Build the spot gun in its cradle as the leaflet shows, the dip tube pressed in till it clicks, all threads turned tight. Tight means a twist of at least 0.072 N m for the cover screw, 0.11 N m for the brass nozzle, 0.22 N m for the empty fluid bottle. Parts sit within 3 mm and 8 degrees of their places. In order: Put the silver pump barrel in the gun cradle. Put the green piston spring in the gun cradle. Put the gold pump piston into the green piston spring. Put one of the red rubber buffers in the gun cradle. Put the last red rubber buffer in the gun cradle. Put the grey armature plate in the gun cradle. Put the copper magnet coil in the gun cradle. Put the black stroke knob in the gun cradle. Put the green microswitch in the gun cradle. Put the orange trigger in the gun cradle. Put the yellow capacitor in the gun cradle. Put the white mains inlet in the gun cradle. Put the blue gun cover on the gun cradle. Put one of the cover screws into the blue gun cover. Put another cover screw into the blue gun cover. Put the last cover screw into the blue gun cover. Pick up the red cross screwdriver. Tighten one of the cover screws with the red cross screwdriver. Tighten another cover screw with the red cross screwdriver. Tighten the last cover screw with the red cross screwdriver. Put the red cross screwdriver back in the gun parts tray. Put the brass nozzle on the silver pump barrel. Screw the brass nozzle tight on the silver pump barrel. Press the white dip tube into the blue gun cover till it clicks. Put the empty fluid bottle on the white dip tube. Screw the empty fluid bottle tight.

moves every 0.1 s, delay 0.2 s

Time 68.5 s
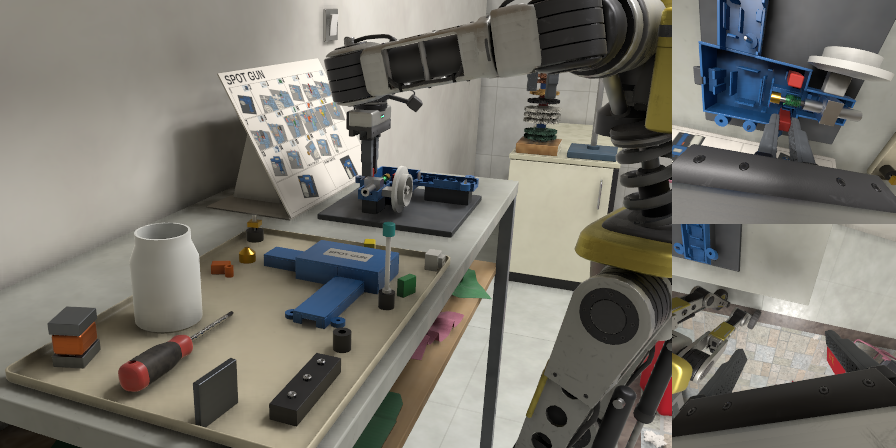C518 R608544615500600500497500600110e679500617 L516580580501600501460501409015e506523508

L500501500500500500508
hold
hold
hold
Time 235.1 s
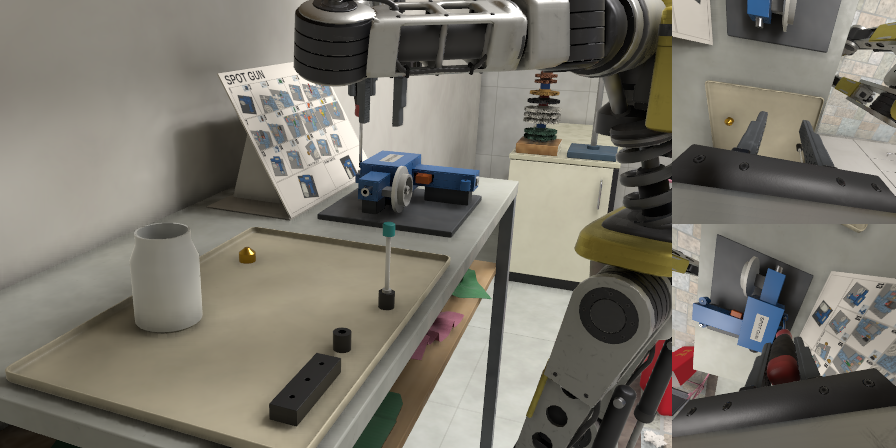C518 R511541584501600499404501472029e582493591 L516543517500600500588500452046e496509450

R500506500500497500500
R500505500500526500500
R500504500500548500500e501499502
R500503500500557500500e502497502
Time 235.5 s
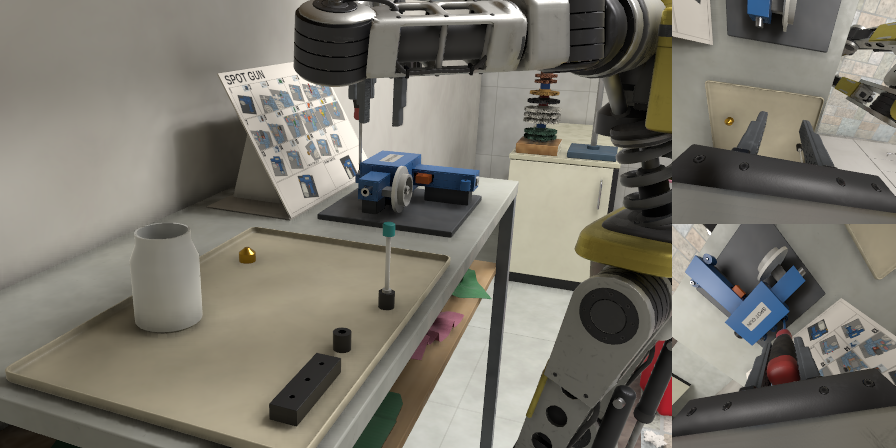C518 R511542584501600499416501445029e582495591 L516543517500600500588500452046e496509450

R500503500500558500500
R500503501500559499500
R500503501500559499500
R500503500500559499500e502497501
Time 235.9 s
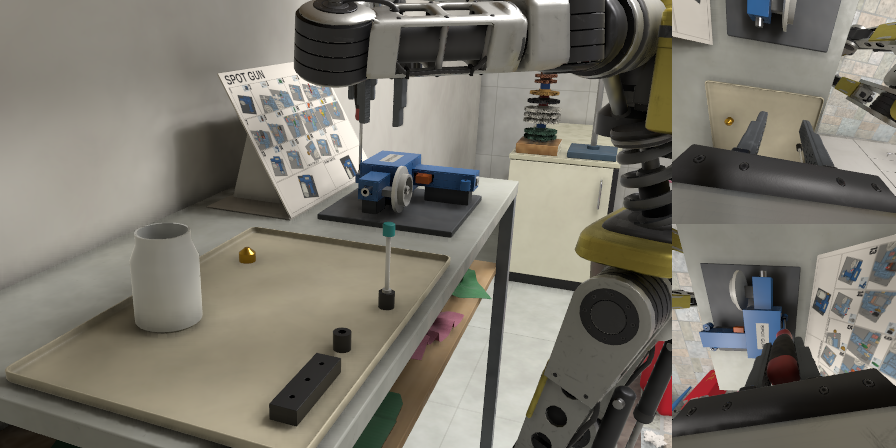C518 R511543584500600499403500526029e583494592 L516543517500600500588500452046e496509450

R500503500500559500500
R500503500500558499500
R500503500500558499500e500498499
R500503500500559499500
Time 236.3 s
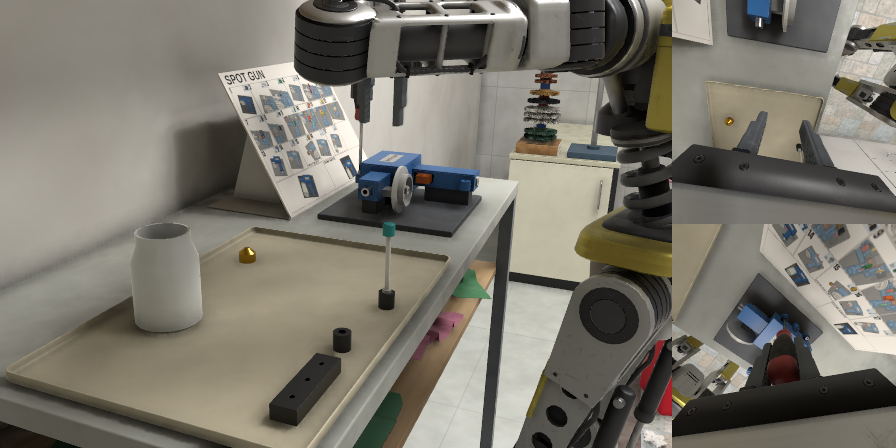C518 R511543584499600499459501591029e583493593 L516543517500600500588500452046e496509450

R501503500500559499500
R501503500500559499500e500497499
R501503500500559499500
R501503500500558499500
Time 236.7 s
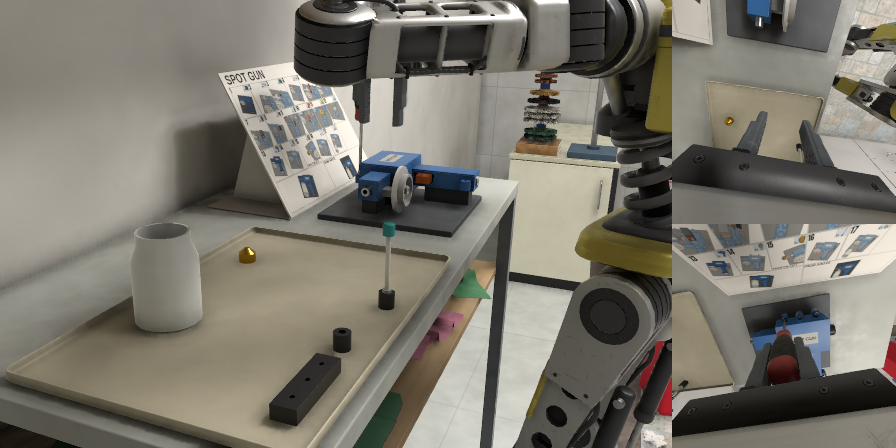C518 R511543584499600500545500589029e583492592 L516543517500600500588500452046e496509450

R501503500500558499500e498497497
R500503500500559499500
R500503499500559499500
R501503499500559499500
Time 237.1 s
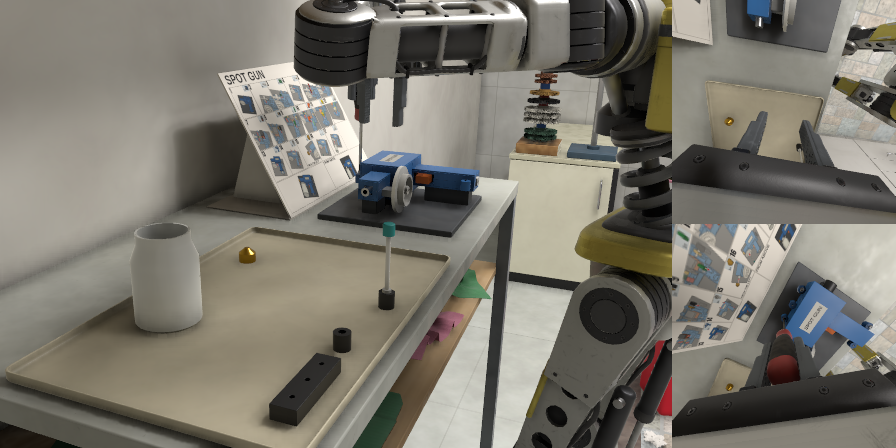C518 R511543584499600501597500523029e583490592 L516543517500600500588500452046e496509450

R501503500500559500500e499498499
R501503500500559500500
R500503500500554499500e499497496
R500503500500534499500
